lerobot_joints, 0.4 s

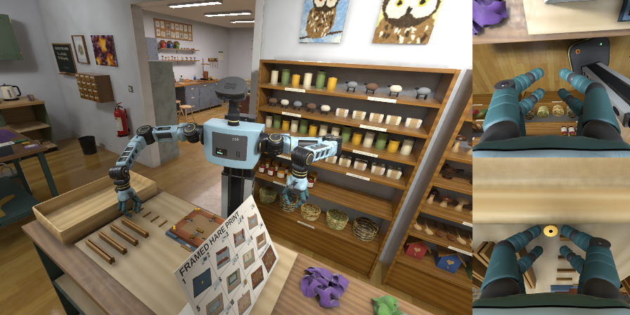R joints 54 82 -72 96 -86 67 26, 431 -415 31, 6 20 -98, -97 26 0, 28, tips 18 -22 131, 19 22 131, -19 22 131, -19 -22 131. L joints 67 101 -56 132 -79 96 -76, 320 371 212, 0 0 -100, -32 -95 0, 21, tips 18 19 131, 19 -19 131, -19 -19 131, -19 19 131. Torso joints 722. Base. Camera 1159 336 787, -87 -25 -42, -29 96 4
{"right_j1.pos": 54.4, "right_j2.pos": 81.7, "right_j3.pos": -72.3, "right_j4.pos": 95.9, "right_j5.pos": -85.9, "right_j6.pos": 67.4, "right_j7.pos": 25.9, "right_grip.pos": 25, "right_thumb_x.pos": 18.3, "right_thumb_y.pos": -22.3, "right_thumb_z.pos": 131.4, "right_index_x.pos": 18.6, "right_index_y.pos": 22.1, "right_index_z.pos": 131.1, "right_middle_x.pos": -18.6, "right_middle_y.pos": 21.6, "right_middle_z.pos": 130.8, "right_ring_x.pos": -18.6, "right_ring_y.pos": -21.7, "right_ring_z.pos": 130.8, "left_j1.pos": 67.0, "left_j2.pos": 101.1, "left_j3.pos": -55.7, "left_j4.pos": 131.8, "left_j5.pos": -79.0, "left_j6.pos": 95.7, "left_j7.pos": -76.0, "left_grip.pos": 19, "left_thumb_x.pos": 18.3, "left_thumb_y.pos": 18.8, "left_thumb_z.pos": 131.3, "left_index_x.pos": 18.6, "left_index_y.pos": -18.8, "left_index_z.pos": 130.9, "left_middle_x.pos": -18.6, "left_middle_y.pos": -18.6, "left_middle_z.pos": 130.8, "left_ring_x.pos": -18.6, "left_ring_y.pos": 19.0, "left_ring_z.pos": 130.8, "t1.pos": 722.5, "forward.pos": 0.0, "left.pos": 0.0, "turn_left.pos": 0.0}

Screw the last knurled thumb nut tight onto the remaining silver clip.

{"right_j1.pos": 54.4, "right_j2.pos": 81.7, "right_j3.pos": -72.3, "right_j4.pos": 95.9, "right_j5.pos": -85.9, "right_j6.pos": 67.3, "right_j7.pos": 25.9, "right_grip.pos": 15, "right_thumb_x.pos": 18.3, "right_thumb_y.pos": -16.3, "right_thumb_z.pos": 131.4, "right_index_x.pos": 18.6, "right_index_y.pos": 17.1, "right_index_z.pos": 131.1, "right_middle_x.pos": -18.6, "right_middle_y.pos": 17.6, "right_middle_z.pos": 130.8, "right_ring_x.pos": -18.6, "right_ring_y.pos": -17.7, "right_ring_z.pos": 130.8, "left_j1.pos": 67.0, "left_j2.pos": 101.1, "left_j3.pos": -55.7, "left_j4.pos": 131.8, "left_j5.pos": -79.0, "left_j6.pos": 95.7, "left_j7.pos": -76.0, "left_grip.pos": 19, "left_thumb_x.pos": 18.2, "left_thumb_y.pos": 18.8, "left_thumb_z.pos": 131.4, "left_index_x.pos": 18.6, "left_index_y.pos": -19.0, "left_index_z.pos": 130.9, "left_middle_x.pos": -18.6, "left_middle_y.pos": -19.0, "left_middle_z.pos": 130.9, "left_ring_x.pos": -18.6, "left_ring_y.pos": 19.1, "left_ring_z.pos": 130.8, "t1.pos": 722.4, "forward.pos": -0.1, "left.pos": 0.0, "turn_left.pos": 0.0}
